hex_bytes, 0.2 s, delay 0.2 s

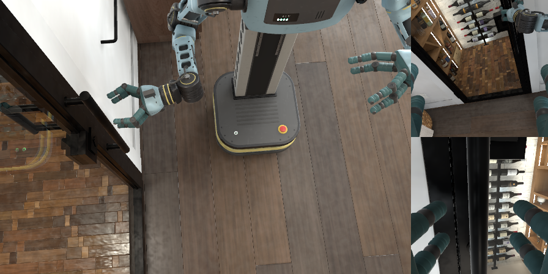R -267 1038 407, -96 9 -28, 28 0 -96, 62, tips 19 -39 131, 19 40 131, -19 40 131, -19 -40 131. L 357 827 387, -90 36 -24, -10 37 92, 112, tips 19 66 131, 19 -66 131, -19 -66 131, -19 66 131. Camera 2159, -1 95 30, 100 1 0

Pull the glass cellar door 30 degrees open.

8037FA93B80080080091B8008288008007D98008007D9800800827800800800800800800800000800800800800800800800800800800800800
